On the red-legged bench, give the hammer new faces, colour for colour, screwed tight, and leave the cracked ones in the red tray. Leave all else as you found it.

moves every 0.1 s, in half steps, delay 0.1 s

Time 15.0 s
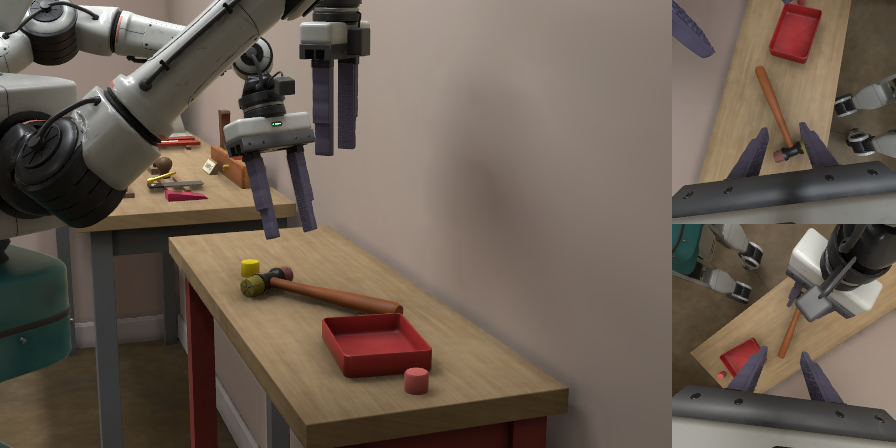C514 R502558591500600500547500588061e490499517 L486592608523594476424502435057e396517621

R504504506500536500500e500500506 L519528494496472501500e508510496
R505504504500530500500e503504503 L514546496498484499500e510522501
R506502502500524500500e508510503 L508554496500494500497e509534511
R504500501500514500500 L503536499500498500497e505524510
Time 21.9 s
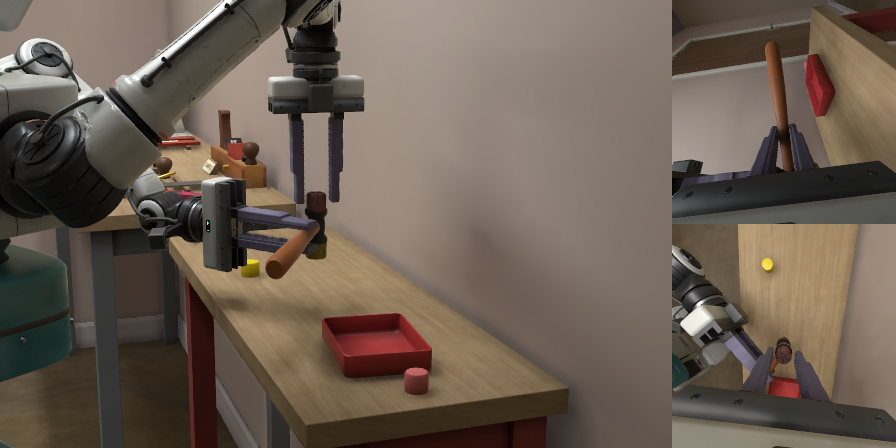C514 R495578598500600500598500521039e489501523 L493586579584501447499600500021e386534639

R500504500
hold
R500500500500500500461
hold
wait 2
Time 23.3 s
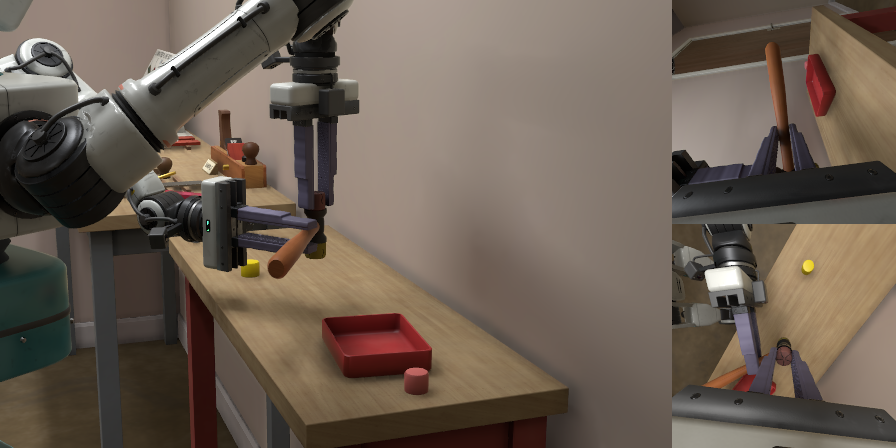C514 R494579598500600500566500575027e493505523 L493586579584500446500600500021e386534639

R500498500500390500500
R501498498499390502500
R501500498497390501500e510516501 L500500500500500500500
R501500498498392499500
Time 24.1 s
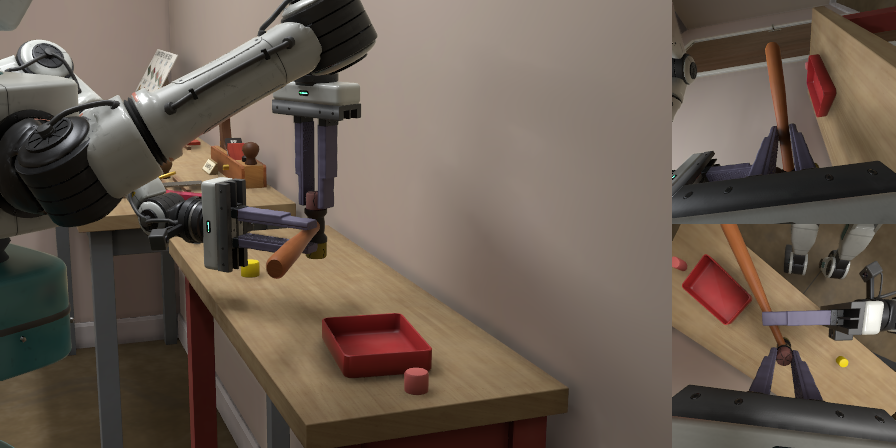C514 R494579598500600501420499559027e499514522 L493586579584500446500600500021e387535639

R501500498498390499500
R501498498499392497500
R501498498499392497500
R501498498499390497500
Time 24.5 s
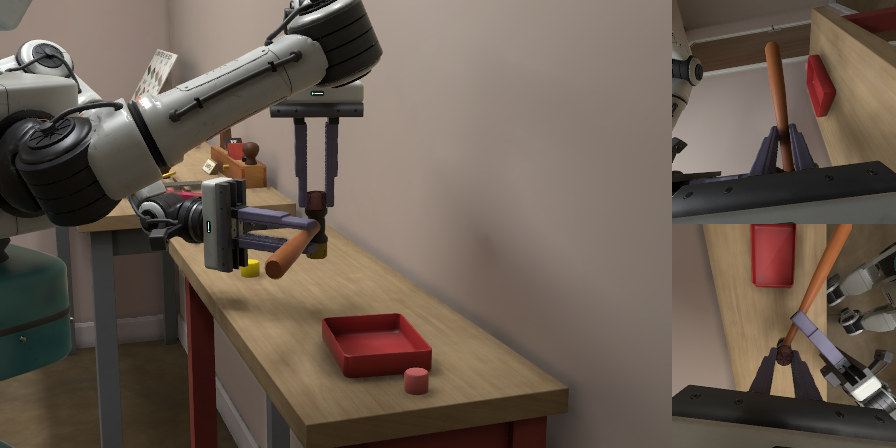C514 R494579598500600501402500481027e501517523 L493586579584500446501600500021e387535639

R501500498498390499500e502510505
R500500500498390499500
R500500500499390497500
R500498500501390498500
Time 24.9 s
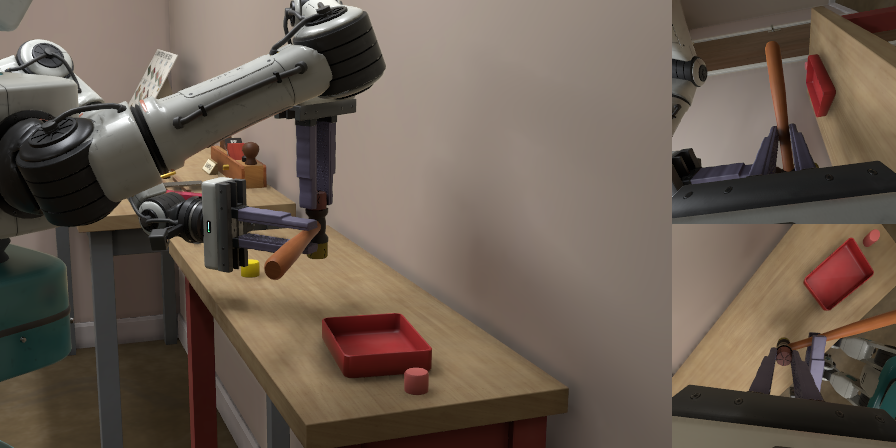C514 R494579598499600500448500415027e502521523 L493586579584500446500600500021e387535639

R501498498501392498500
R501498498500392500500e502506501
R500500500500390500500
R500498500501390498500
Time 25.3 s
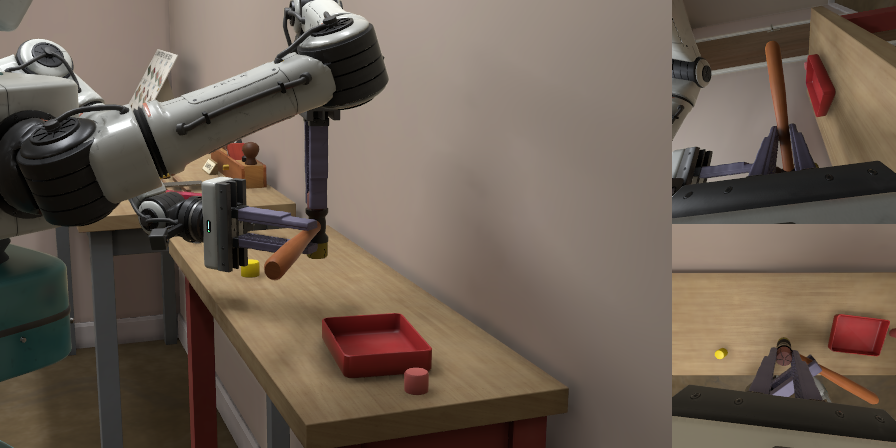C514 R494579597500600500527500404027e503524524 L493586579584500446500600501021e387534639

R500498500500390500500
R500498500500390500500
R500500500500398500500e501506503
R500500500500436500500
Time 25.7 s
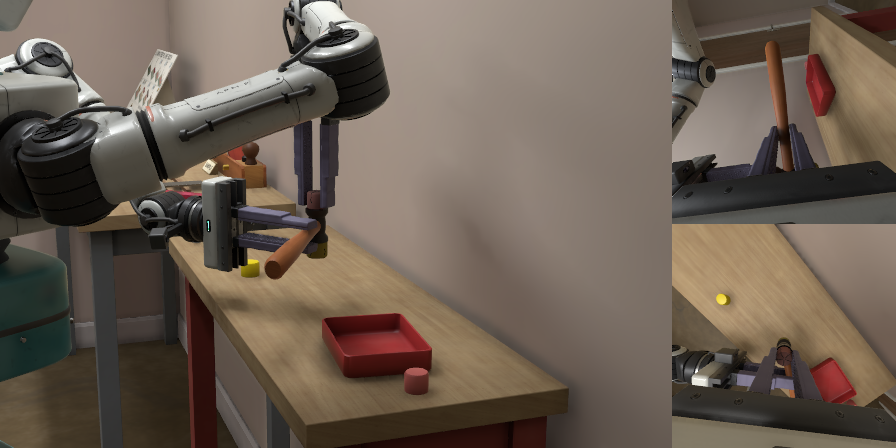C514 R494579597500600500589500454027e504527525 L493586579584500446500600501021e387534639

hold
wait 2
R500498500500500500510
hold
hold
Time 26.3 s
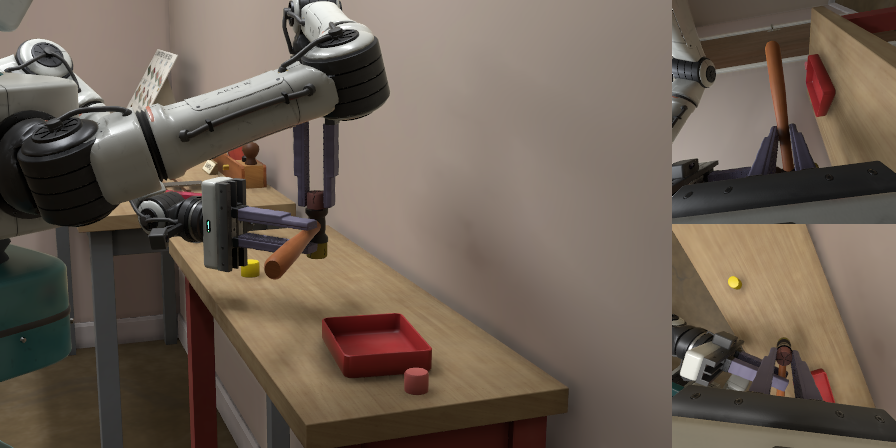C514 R495579597500600500596500472027e504527525 L493586579584500446500600500021e387534639

hold
hold
hold
R500500500500524500500
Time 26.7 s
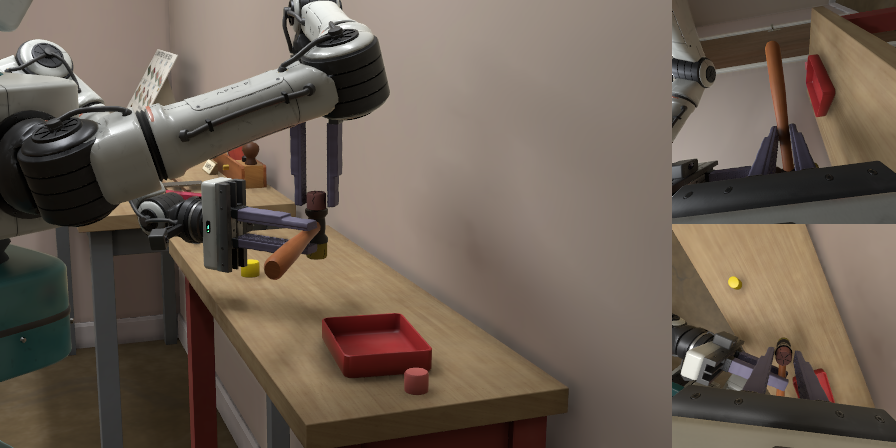C514 R495578597500600500596500472037e504527525 L493586579584500446500600500021e387535639

R500502500500570500500
R497502501500600500500
R497500501500610500500e496488499
R500498500500610500500
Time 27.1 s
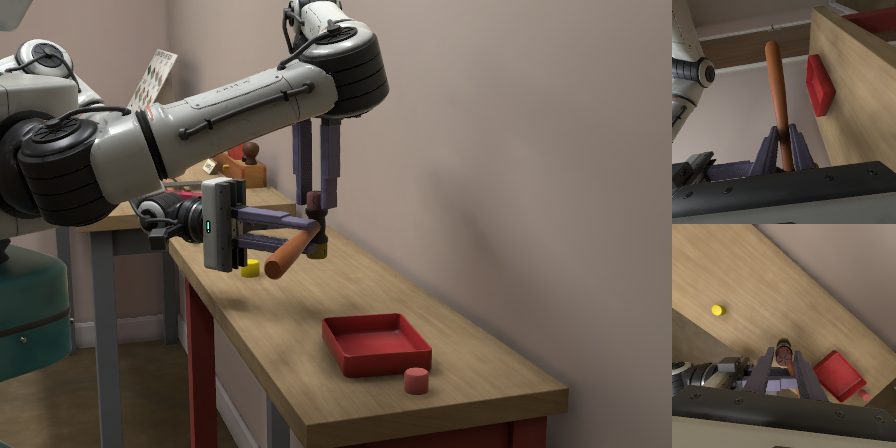C514 R494579598500600500567500426037e504526525 L493586579584500446500600500021e387535639

R500500500502610501500
R500502500502610501500e496484494
R501500498500612500500
R500500500500612500500
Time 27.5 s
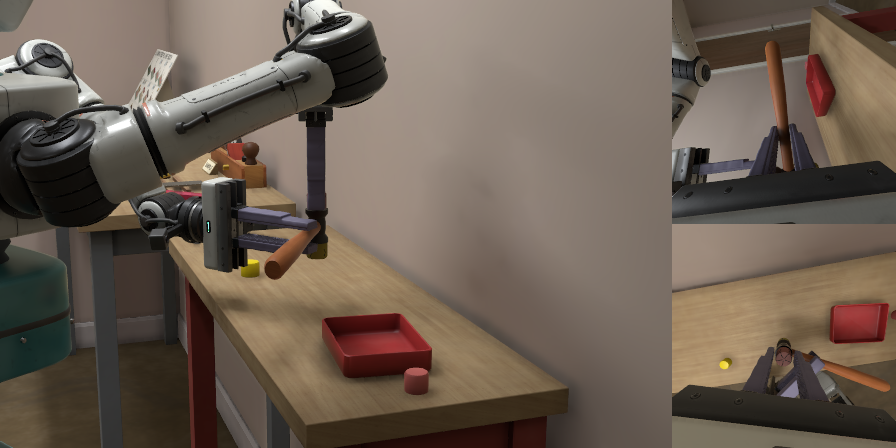C514 R495579598500600500490500401037e503523524 L493586579584500446500600500021e387535639

R500500500500610500500
R500500500500610500500e494484498
R500500500500610500500
R498500499500610500500
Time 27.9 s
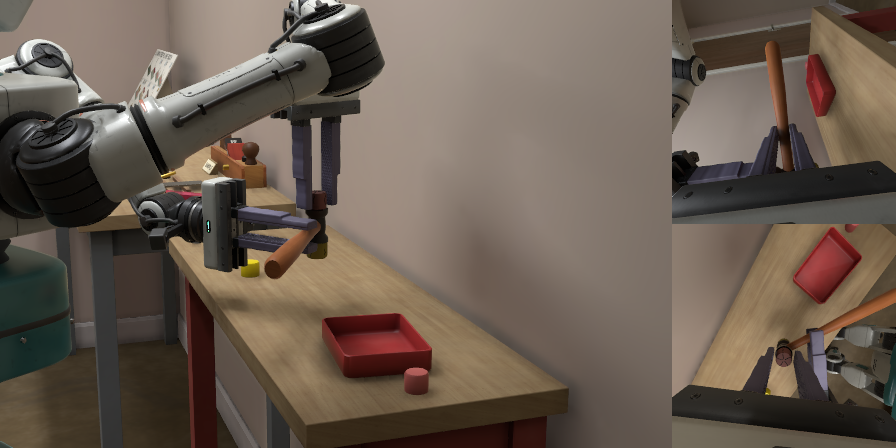C514 R495579598500600500419500441037e502520523 L493586579584500446500600500021e387534639

R500500500502612501500
R500502500502612501500e493482495
R500502500500610500500
R500500500500610500500
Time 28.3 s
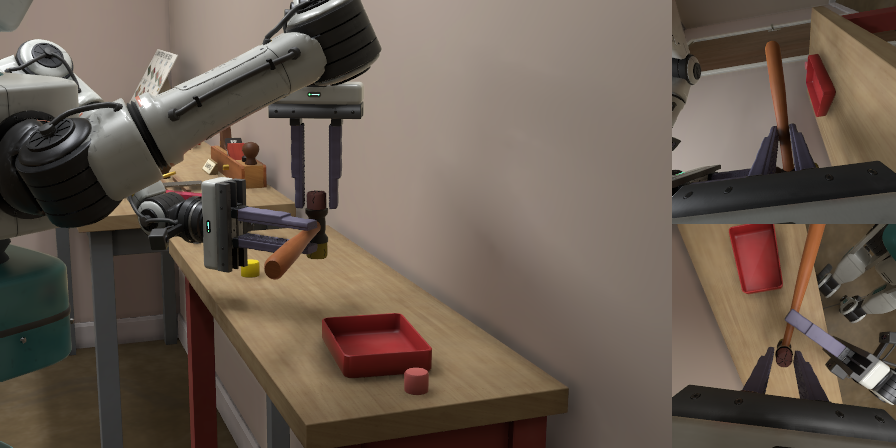C514 R495579597500600500402500521037e500517523 L493586579584500446500600500021e387535639

R500500500500610500500
R500500500500610500500e489478501
R498500499500610500500
R498500499500610500500
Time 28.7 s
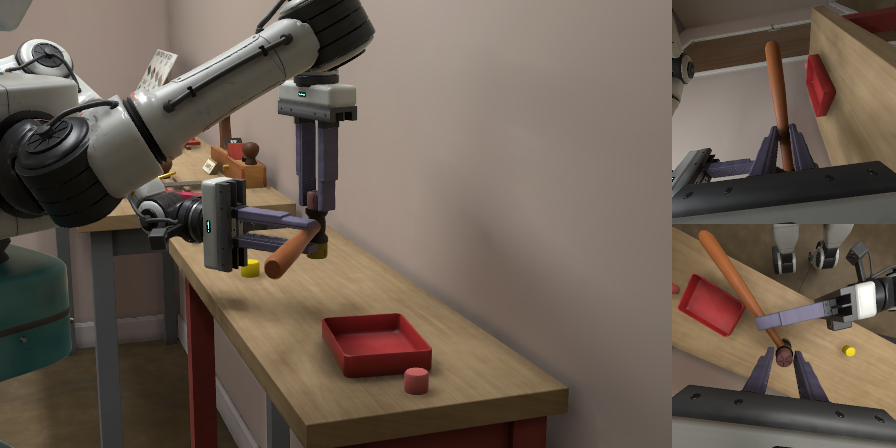C514 R495579598500600500450500587037e499513522 L493586579584500446500600500021e387534639

R500500500500612500500
R500500500500612500500
R500500500500610500500e482476502
R500500500500584500500
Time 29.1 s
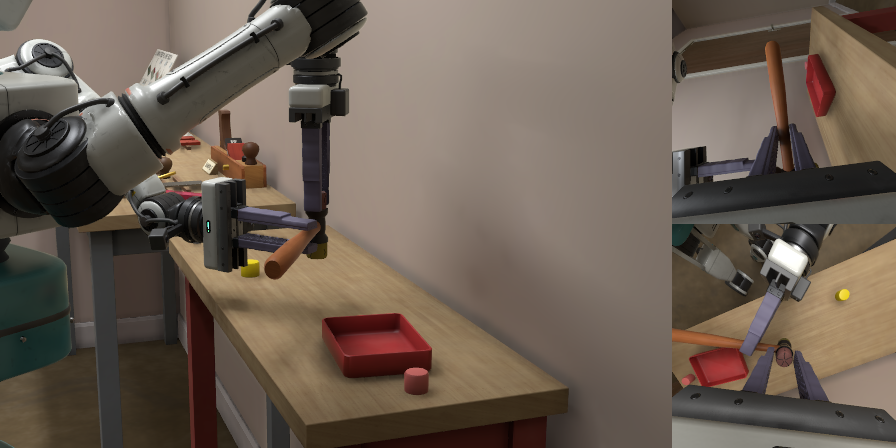C514 R495579597500600500531500595037e496509522 L493586579584500446500600500021e387534639

R500498500500540500500
R500500500500510500500
hold
R500500500500500500463
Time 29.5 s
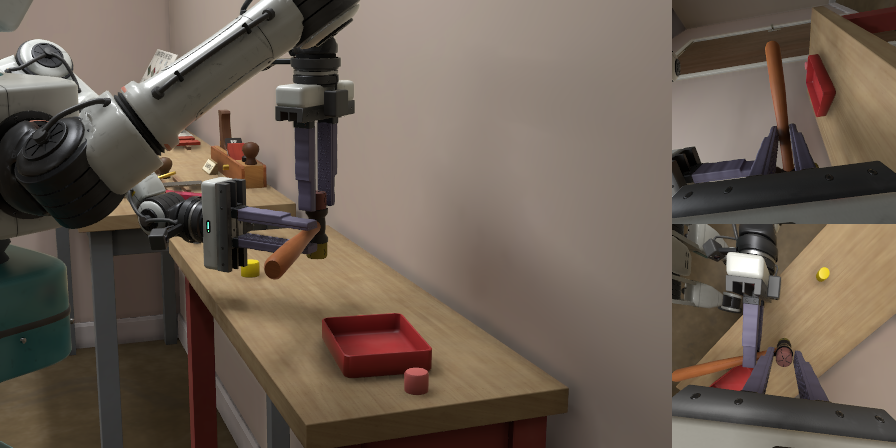C514 R495579598500600500557500582037e494506522 L493586579584500446500600500021e387534639

hold
hold
hold
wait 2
R498500499500474500500
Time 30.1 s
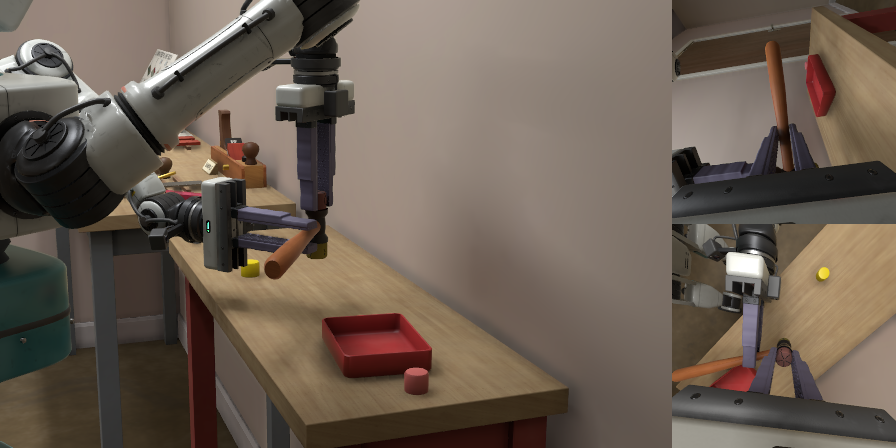C514 R495579598500600500557500582027e494506522 L493586579584500446500600500021e387534639

R498500499500430500500
R498500499500400500500
R500500500500392500500
R500500500500390500500
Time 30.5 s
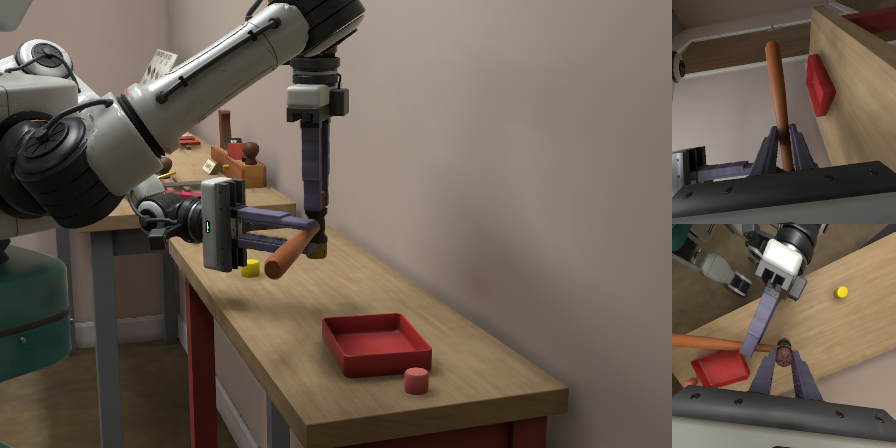C514 R494579598500600500516500599027e496509522 L493586579584500446500600500021e386535639

R500500500500388500500e510516501
R501500498500388500500
R498500499500390500500
R498500499498390499500
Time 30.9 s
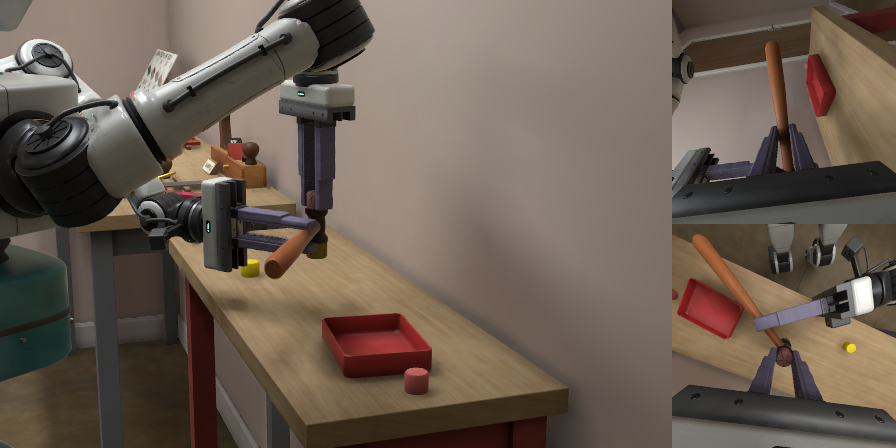C514 R495579598500600501437500578027e499513522 L493586579584500446500600500021e387534639

R498500499498390499500e505514504
R501500498500390500500
R501500498500388500500
R501500498498388499500
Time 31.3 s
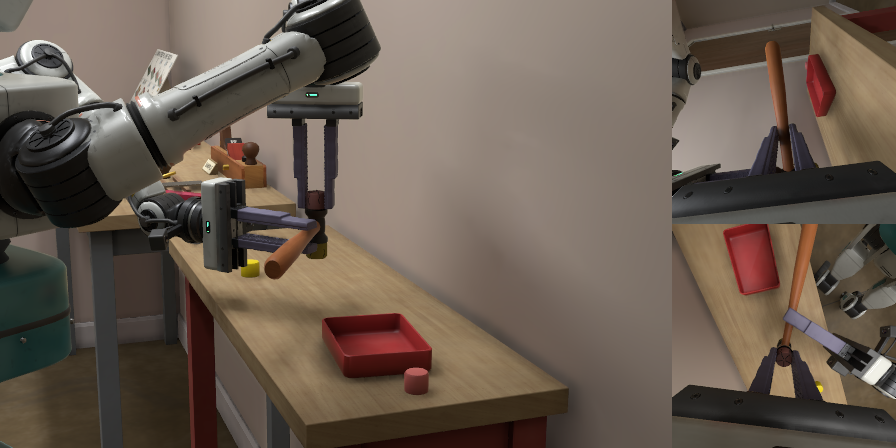C514 R494579598500600501400500506027e501517523 L493586579584500446500600500021e387535639

R500500500498390499500e502508505
R500500500498390499500
R500500500500388500500
R501500498500388500500
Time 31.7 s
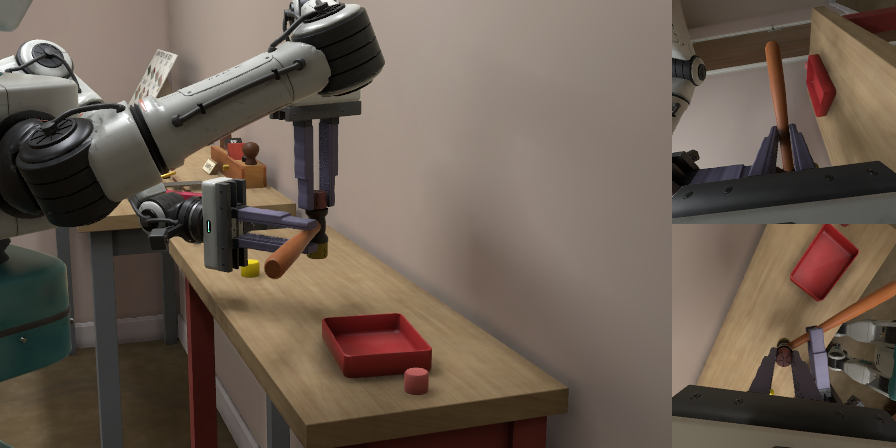C514 R494579598500600500429500429027e502520523 L493586579584500446500600500021e387535639

R501500498498390499500
R500500500498390499500e501506504
R500500500500390500500
R500498500500414500500
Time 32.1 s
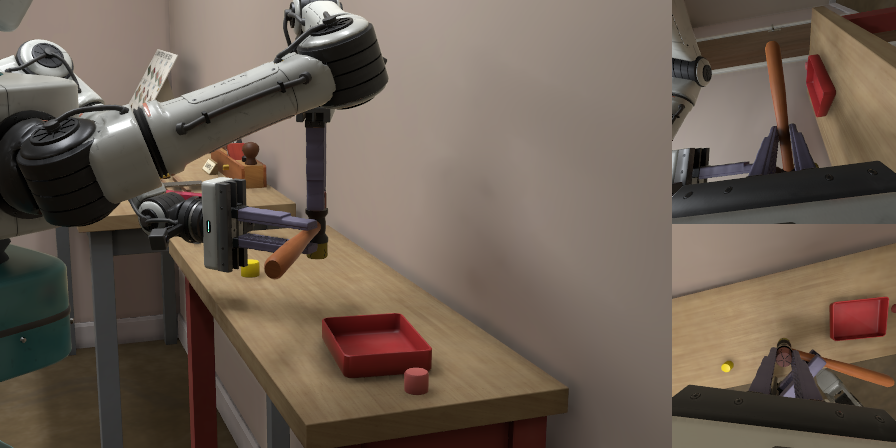C514 R494579598500600500505500400027e503523524 L493586579584500446500600500021e387535639

R500500500501458498500
hold
hold
hold
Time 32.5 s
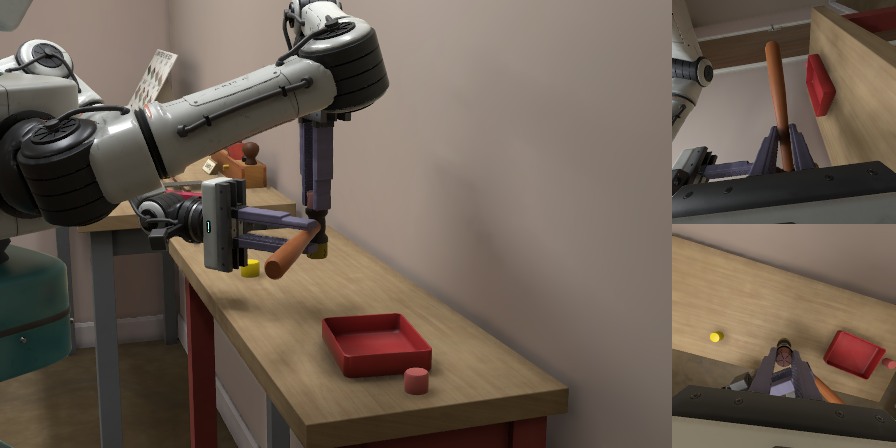C514 R494579598500600500543500410027e503525524 L493586579584500446500600500021e387535639

R500500500500500500510
hold
hold
hold
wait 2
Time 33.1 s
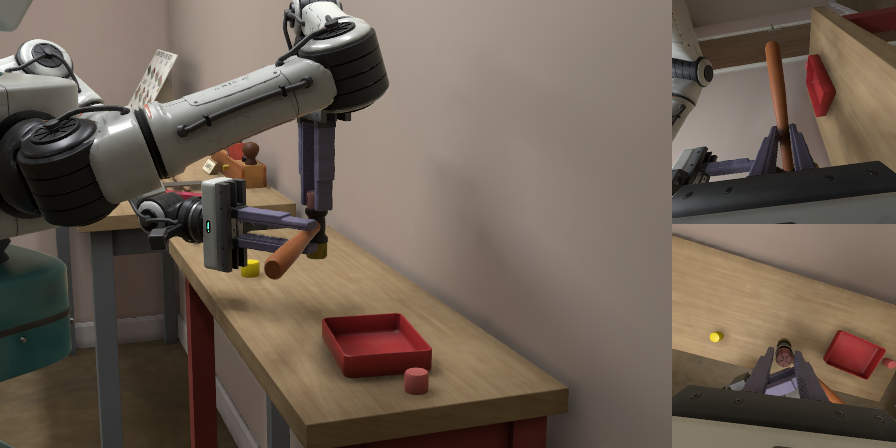C514 R494579598500600500543500410037e503525524 L493586579584500446500600500021e387534639

R500498500500524500500
R500498500500566500500
R500500500500594500500
R500500500500602500500e494484498
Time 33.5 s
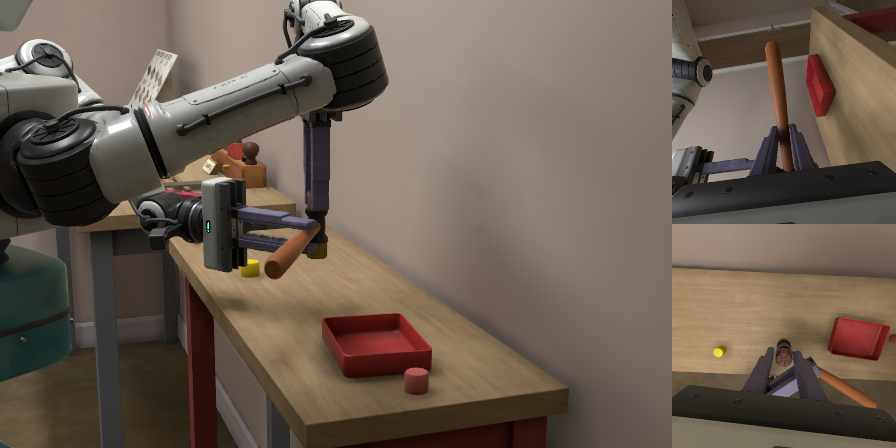C514 R495579598500600500512500401037e503524524 L493586579584500446500600500021e387534639

R500500500500604500500
R498498499500604500500
R498500499500604500500
R500500500500604500500
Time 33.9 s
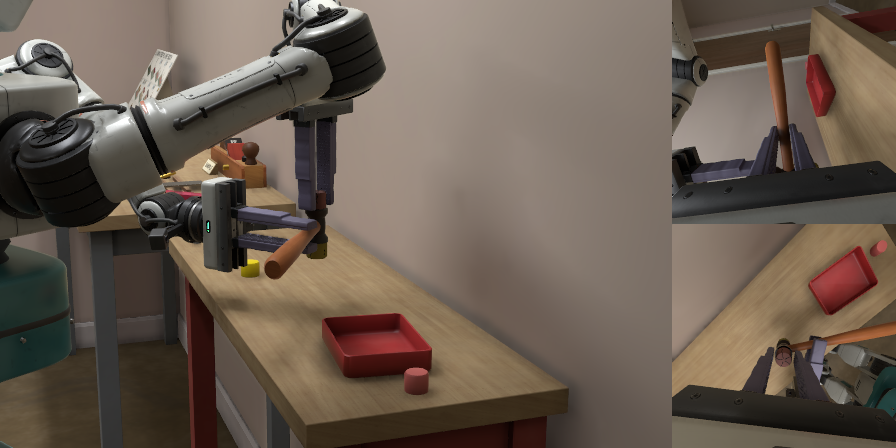C514 R494579597500600500438500421037e502521523 L493586579584500446500600500021e387535639

R500498500500604500500e493482495
R500498500500604500500
R500498500500604500500
R500500500502604501500
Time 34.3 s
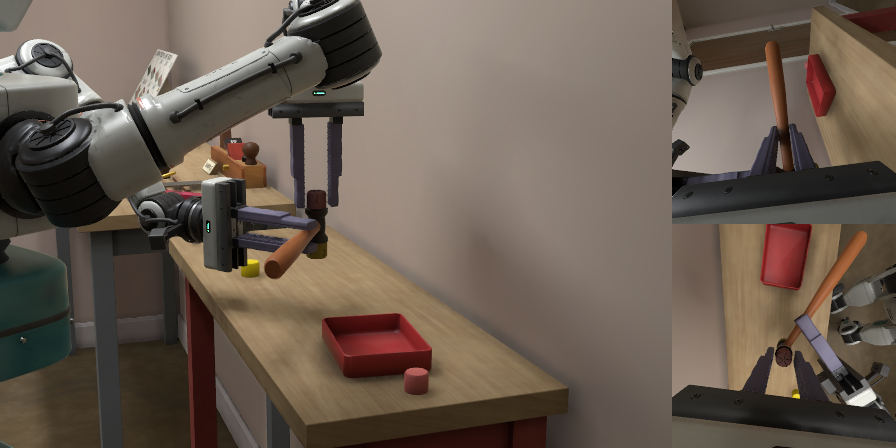C514 R494579598500600500401500488037e501518523 L493586579584500446500600500021e387534639

R500500500500604500500e493482495
R500500500500604500500
R500500500500604500500
R500500500500604500500
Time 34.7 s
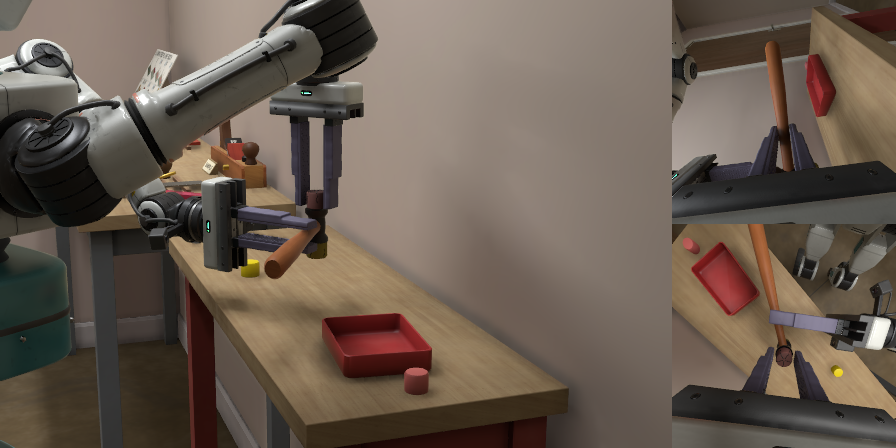C514 R495579598500600500422500562037e499515523 L493586579584500446500600500021e387534639

R500498500500604500500e487480500
R500498500500604500500
R500498500500604500500
R500500500500604500500
